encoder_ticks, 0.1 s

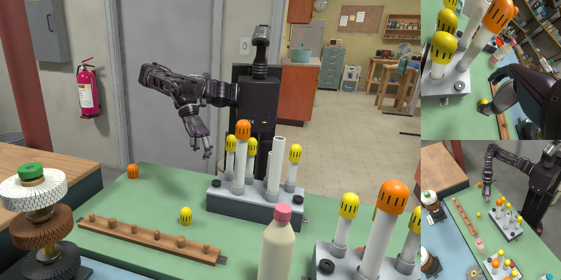R joints 129 64 -123 112 103 -50 6, 483 -204 1089, 0 0 -100, 79 62 0, 54, tips 12 6 104, 20 72 105, 5 72 105, -8 34 55, -18 33 50. Torso joints 674. Base. Camera 1281 -122 1451, -93 -6 -37, -8 100 3
3521,2771,646,3319,3215,1479,2115,54,12,6,104,20,72,105,5,72,105,-8,34,55,-18,33,50,674,0,0,2048

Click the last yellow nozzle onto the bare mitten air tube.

3412,2744,643,3229,3207,1557,2041,54,12,6,104,20,72,105,5,72,105,-8,34,55,-18,33,50,674,0,0,2048
